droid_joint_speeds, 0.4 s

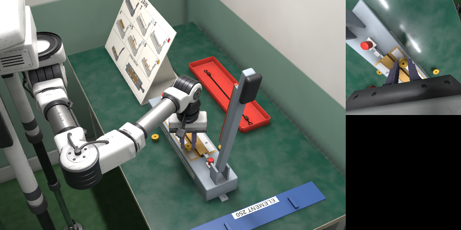R joints 86 88 -90 122 -92 91 -38, 612 -176 89, 0 0 -100, -96 29 0, 22. Torso joints 588. Base. Camera 359 -1028 1055, 17 71 -69, 96 -27 -3

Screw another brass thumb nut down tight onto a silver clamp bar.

[0.01, 0.00, 0.01, 0.01, 0.01, 0.00, 2.09, 0.84, -0.004, 0.000, 0.000, 0.000]
